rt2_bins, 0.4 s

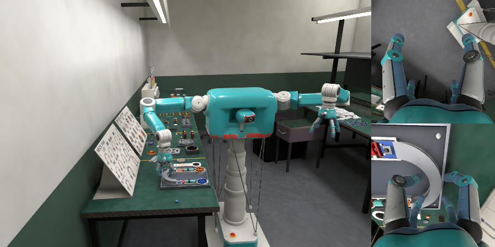R 353 -488 846, 0 0 -100, -70 -72 0, 57, tips 0 -35 123, 35 0 123, 0 35 123, -35 0 123. L 394 360 1071, 0 0 -100, 0 -100 0, 126, tips 0 73 123, 73 0 123, 0 -73 123, -73 0 123. Base. Camera 1610 -420 1516, -95 4 -30, 5 100 -2

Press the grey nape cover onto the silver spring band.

0 128 128 139 128 128 209 139 128 128 128 128 128 128 128 128 128 128 128 128 128 128 128 128 128 128 0 128 128 128 128 128 128 128 128 128 128 128 128 128 128 128
